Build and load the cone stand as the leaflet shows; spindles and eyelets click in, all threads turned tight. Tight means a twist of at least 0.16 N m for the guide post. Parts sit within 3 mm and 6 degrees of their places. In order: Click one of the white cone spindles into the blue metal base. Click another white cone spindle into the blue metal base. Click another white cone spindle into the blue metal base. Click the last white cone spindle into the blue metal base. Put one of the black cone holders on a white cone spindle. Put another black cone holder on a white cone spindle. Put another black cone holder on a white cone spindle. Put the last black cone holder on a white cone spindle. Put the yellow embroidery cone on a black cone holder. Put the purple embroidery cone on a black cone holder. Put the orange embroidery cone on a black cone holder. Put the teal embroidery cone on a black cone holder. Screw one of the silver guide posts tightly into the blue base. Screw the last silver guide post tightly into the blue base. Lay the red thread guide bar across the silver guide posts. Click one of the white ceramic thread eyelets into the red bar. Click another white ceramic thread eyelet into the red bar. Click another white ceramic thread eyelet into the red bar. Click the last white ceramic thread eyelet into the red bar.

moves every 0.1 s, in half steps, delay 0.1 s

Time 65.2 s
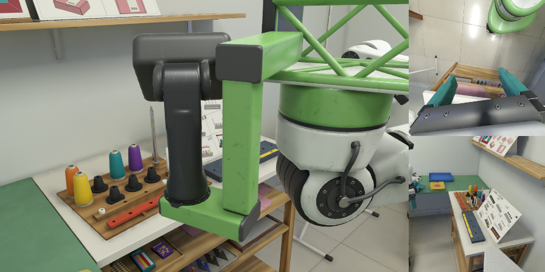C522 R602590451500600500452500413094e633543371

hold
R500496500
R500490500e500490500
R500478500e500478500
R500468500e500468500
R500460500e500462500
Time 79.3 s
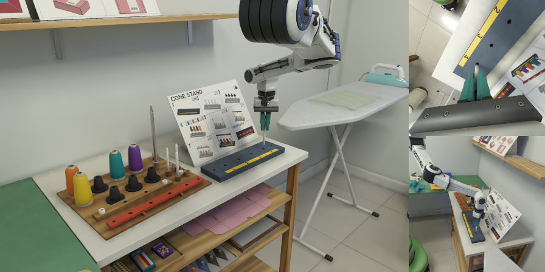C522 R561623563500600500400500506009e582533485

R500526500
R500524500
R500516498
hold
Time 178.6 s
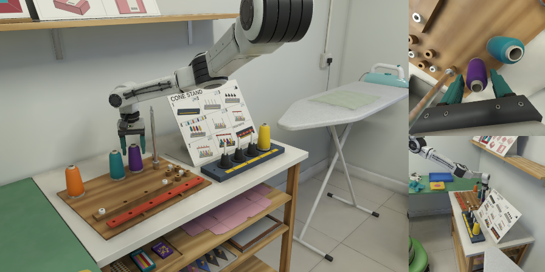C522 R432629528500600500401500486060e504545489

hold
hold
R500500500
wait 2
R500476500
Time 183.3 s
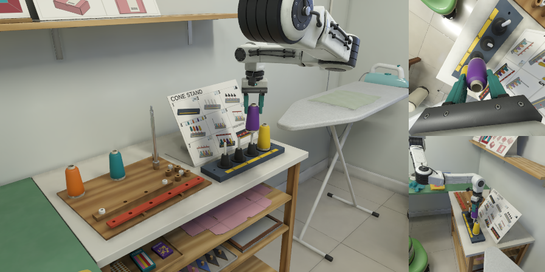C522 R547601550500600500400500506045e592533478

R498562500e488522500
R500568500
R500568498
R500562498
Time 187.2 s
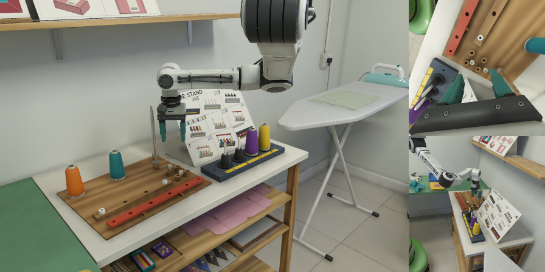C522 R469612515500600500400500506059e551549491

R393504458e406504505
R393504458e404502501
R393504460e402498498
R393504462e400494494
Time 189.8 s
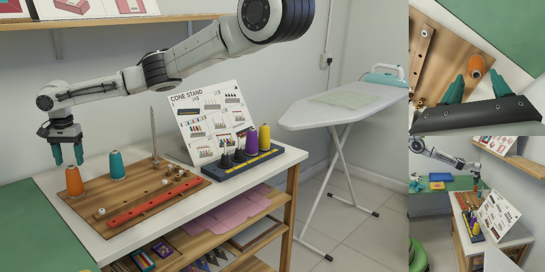C522 R389621486500600500400500506059e471543468

R500544500
R498532500
R500518500
hold
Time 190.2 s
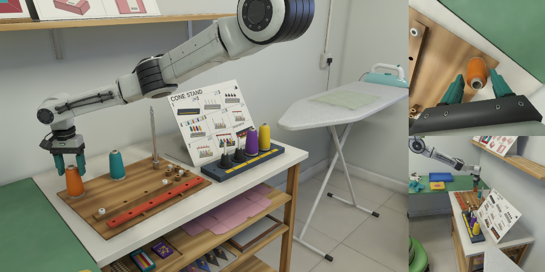C522 R389629486500600500400500506059e468545463

hold
R500498500500500500482
hold
hold
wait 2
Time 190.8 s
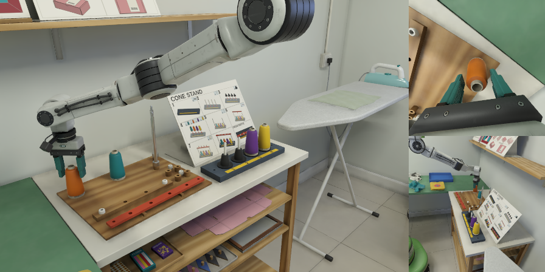C522 R389629486500600500400500506059e468545463

hold
hold
hold
R504482500
R512466502e531492542
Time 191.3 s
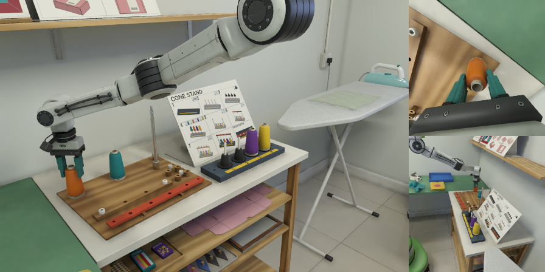C522 R389629486500600500400500506045e468545463

R532460508
R552466509
R574470515
R592470519
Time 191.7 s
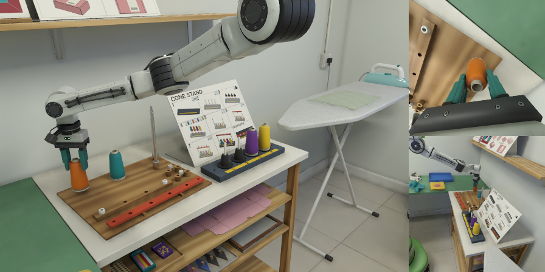C522 R397622488500600500400500506045e483546477

R604468522e613516558
R606468524e613510550
R606470528e609508540
R606472530e604508530
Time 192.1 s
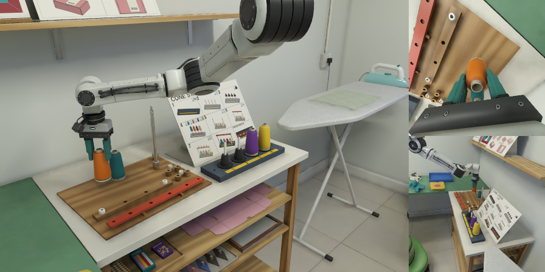C522 R418615493499600500400499506045e506549488

R607472534e602504524
R605472536e600500518
R605472538e598496514
R603470540e596492511
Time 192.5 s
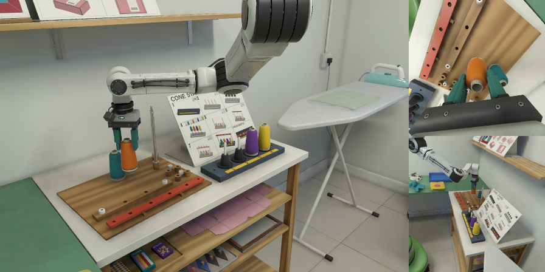C522 R439610500499600500400499506045e528550492

R603472540e594490505
R603472542e592486501
R603472542e590484497
R603474542e588484493
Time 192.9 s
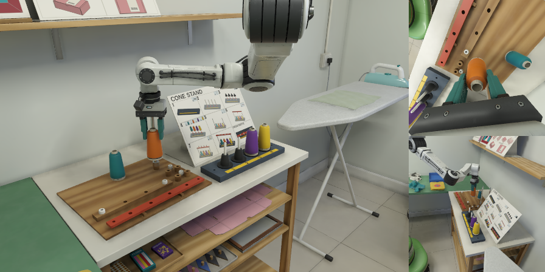C522 R458604508500600500400500506045e543548493

R603474542e586484487
R603476542e582484483
R603478542e580480481
R603482542e576480479
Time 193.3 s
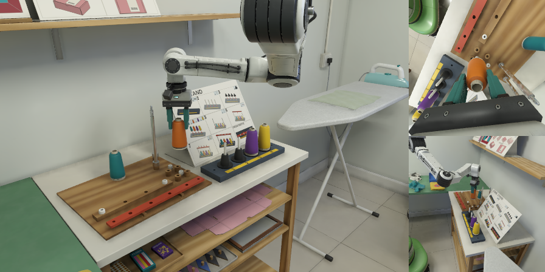C522 R479599517500600500400500506045e561545490

R605484542e574480475
R605486540e568482473
R605490542e564482471
R605494540e560482469
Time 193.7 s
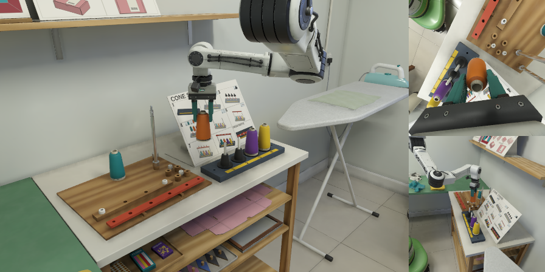C522 R501596526500600500400500506045e577541485

R603498538e552484471
R597500537e546484473
R580504531
R564506525
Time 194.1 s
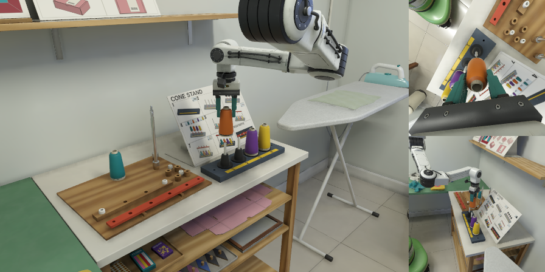C522 R524596535500600500400500506045e590537478

R542506517
R524504510
R512504504
R506502502
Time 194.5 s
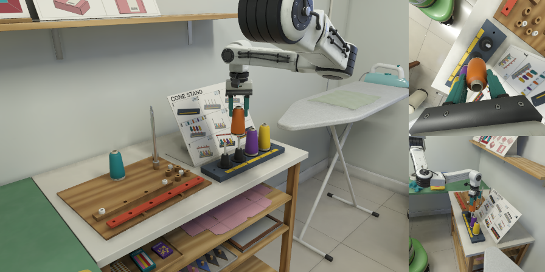C522 R531597538500600500400500506045e591537476

hold
hold
R502500500
hold
hold
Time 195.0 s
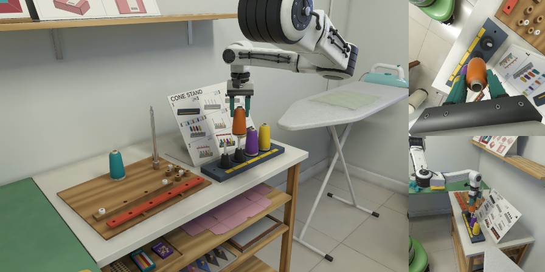C522 R532597538500600500400500506045e592538476

hold
R500512500
R500530500
R500550498
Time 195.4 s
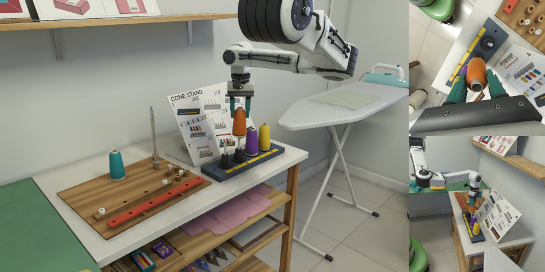C522 R532599538500600500400500506045e592538476

R500562498
R500568500e488528494
R500570500e486526494
R500560500e488524494
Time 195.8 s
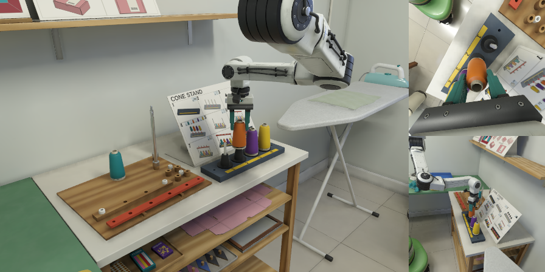C522 R533612538500600500400500506045e589544474

R498550498e488522494
R500538500
R500528500
R500516500
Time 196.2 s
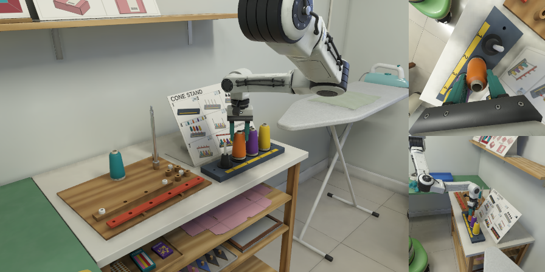C522 R532623538500600500400500506045e586549473

hold
hold
R500500498500500500514
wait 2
R500500500
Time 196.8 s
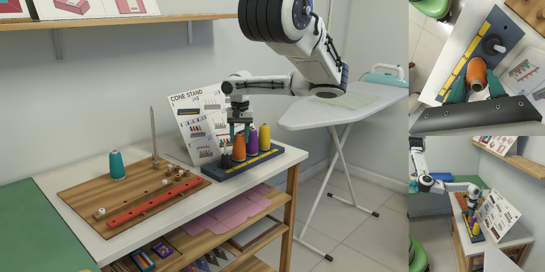C522 R532624538500600500400500506045e586549473

hold
hold
R500494500
R500476500
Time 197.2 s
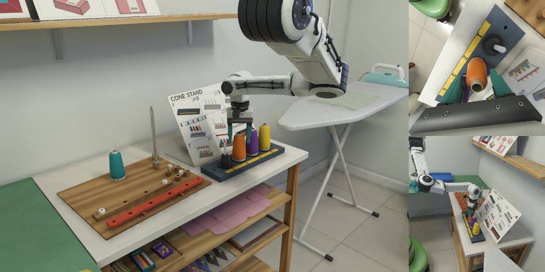C522 R532624538500600500400500506059e586549473

R500454500
R496438500
R490434496e512470512
R470454486
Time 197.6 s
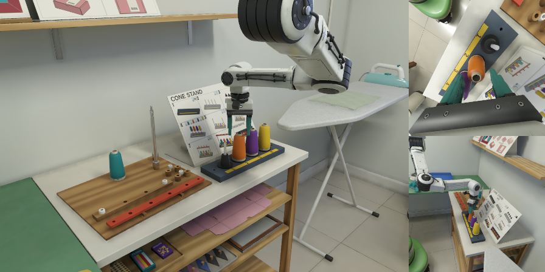C522 R531613538500600500400500506059e589545474

R446476479
R419494467
R405502461
R397504458e452516525
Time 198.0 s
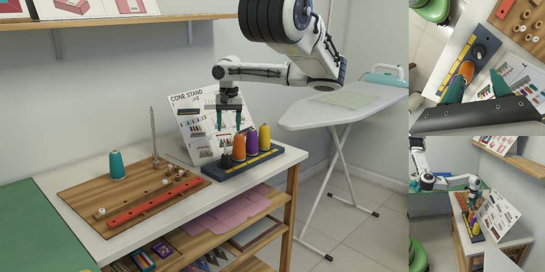C522 R519609533500600500400500506059e586545477

R395504458e446514529
R395502460e440516527
R395502460e436518525
R397498460e432514525
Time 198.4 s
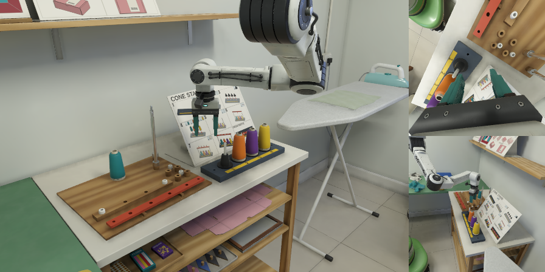C522 R495610523500600500400500506059e571550483

R395498458e428512525
R395496460e424510525
R395496464e418508523
R394498472e410504521
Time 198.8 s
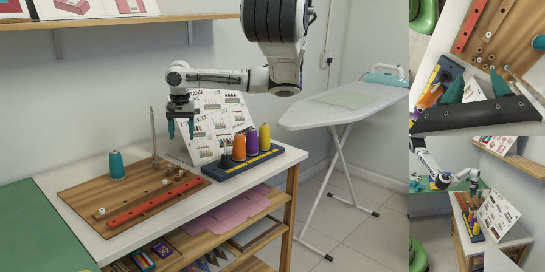C522 R476610515500600500400500506059e560551487

R390502478e404500519
R390506488e398496518
R390508498e394490514
R388508506e392486508
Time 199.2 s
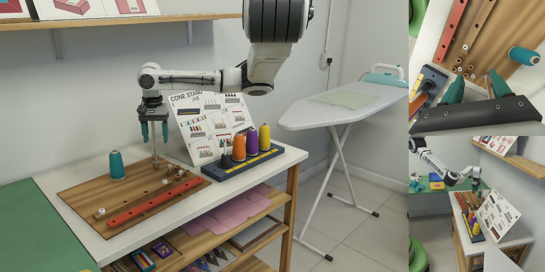C522 R454611512501600500400501506059e540552491

R390512508e390482502
R394514512e390480496
R402512514e396478490
R416512511
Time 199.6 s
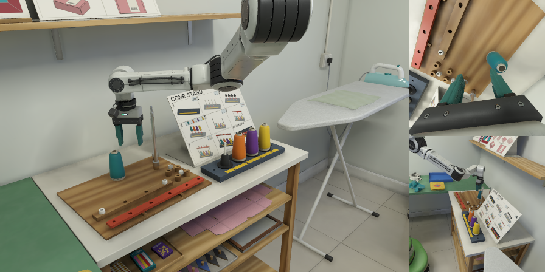C522 R429614513501600500400501506059e511547491

R434512509
R456508509
R476506504
R488504502
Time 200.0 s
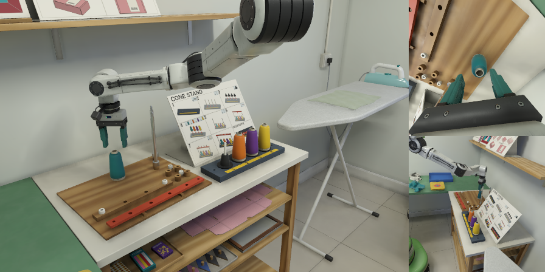C522 R418616514500600500400500506059e499545487

R494502502
R498500502
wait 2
R500500500
hold
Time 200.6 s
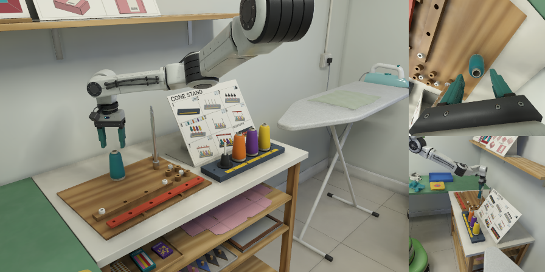C522 R417616515500600500400500506059e498544487

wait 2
R502514498
R502532498
R502546498
R500550500
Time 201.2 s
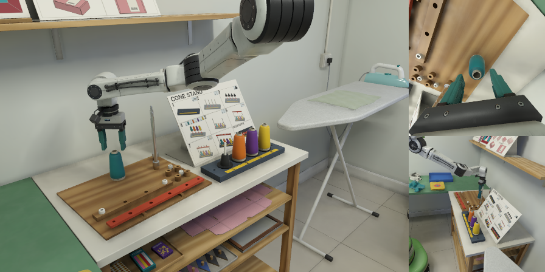C522 R418621514500600500400500506059e497547485

R500544500
R500534500e490506492
R500516500
hold
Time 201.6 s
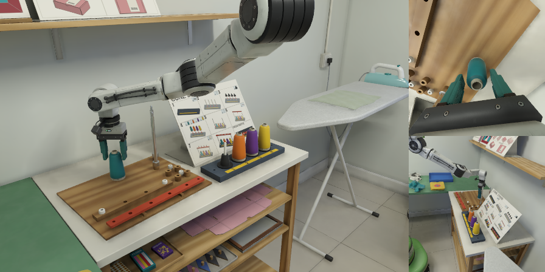C522 R418629514500600500400500506059e495549483

R500500500
R500500500500500500483
hold
hold
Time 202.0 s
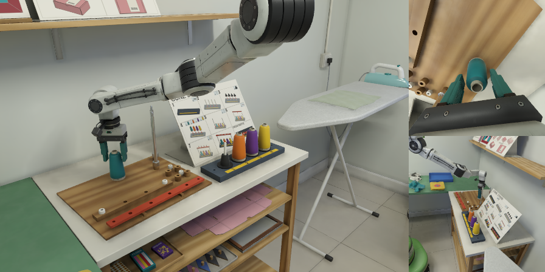C522 R418629514500600500400500506059e495549483

hold
hold
hold
hold
R500498500500500500496
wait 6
R506482500
